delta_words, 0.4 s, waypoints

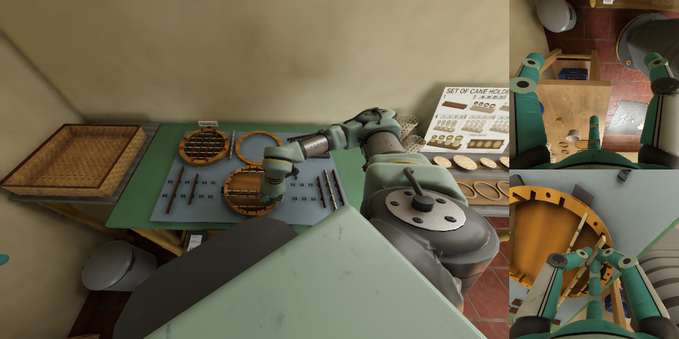R 61 585 310, -1 100 6, -3 6 -100, 1, tips 0 -10 147, 5 5 146, -6 5 145. L -515 328 10, 0 100 0, 86 0 51, 142, tips 0 82 147, 71 -41 147, -71 -41 147. Base. Head -30 53. Camera 644, 0 80 60, 100 0 0

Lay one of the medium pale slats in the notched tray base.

R right 1 down 8 away 1 tipaway 1 open 1t500516491i485489488m515489490 L right 0 tipaway 0 B500500500
